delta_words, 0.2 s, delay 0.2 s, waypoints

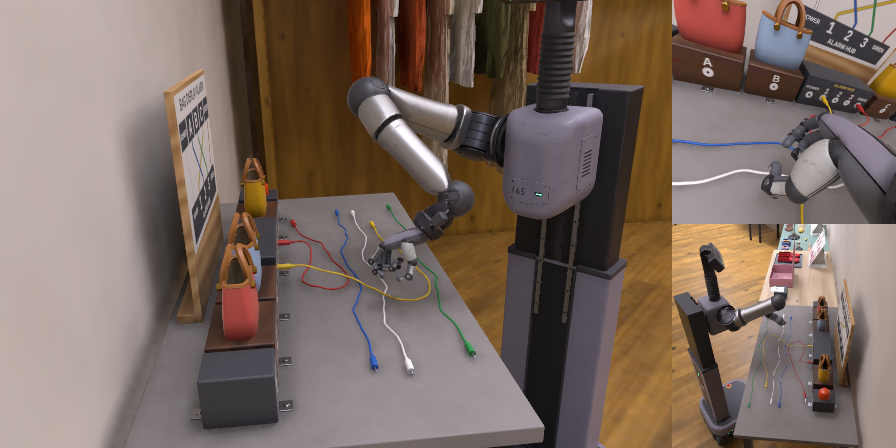R 86 486 983, -21 88 -41, -90 -1 44, 13, tips 14 22 91, 14 57 91, 5 37 62, -8 34 55. Base. Camera 562, -1 35 94, 100 4 0

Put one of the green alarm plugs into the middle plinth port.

R right 100 down 10 near 87 tipnear 1 ccw 29 open 1t500500500i499500500m500500500r500500500 B500500500
